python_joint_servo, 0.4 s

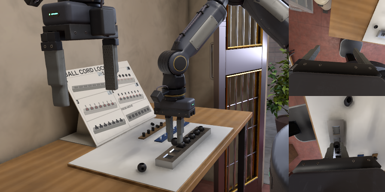R joints -8 46 15 103 -42 47 -33, 443 -67 73, 0 0 -100, 100 -8 0, 20. L joints -4 9 -14 92 -18 77 -6, 417 342 297, 0 0 -100, 0 -100 0, 110. Torso joints 507. Camera 151 675 369, 45 -87 -20, -89 -45 -5
right.servo_j([-0.141, 0.807, 0.256, 1.801, -0.736, 0.823, -0.577])
right.gripper.move(0.020)
left.servo_j([-0.078, 0.159, -0.244, 1.601, -0.316, 1.339, -0.096])
left.gripper.move(0.110)
torso.move(0.507)

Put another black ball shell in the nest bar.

right.servo_j([-0.142, 0.863, 0.223, 1.801, -0.771, 0.763, -0.552])
right.gripper.move(0.014)
